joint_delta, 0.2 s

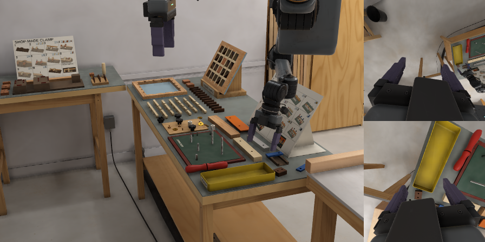R joints 9 34 -99 123 41 -78 -5, 132 -33 157, 19 15 -97, 87 -48 10, 94. L joints 0 135 4 111 -74 43 119, 371 466 632, 0 0 -100, 0 -100 0, 94. Torso joints 781. Base. Camera 62 1597 883, 21 -91 -36, -98 -22 -2

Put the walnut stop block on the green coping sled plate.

R475505509509540444535500
